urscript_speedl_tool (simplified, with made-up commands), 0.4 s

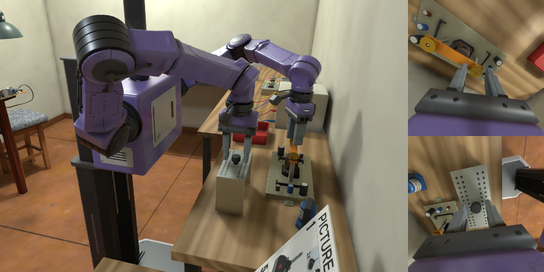R 91 380 730, 0 100 0, -96 0 26, 43. L 290 396 885, 0 100 1, -13 -1 99, 42. Base. Camera 1329, 1 41 91, 100 -1 0

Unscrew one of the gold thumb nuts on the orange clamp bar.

right: speedl(in_tool([0.008, -0.015, -0.056, 0.00, 0.00, 1.40]), a=5)
right: rq_move(139)
left: speedl(in_tool([0.000, -0.001, 0.010, 0.00, 0.00, -0.01]), a=5)
left: rq_move(140)
set_base([0.000, 0.000, 0.000])
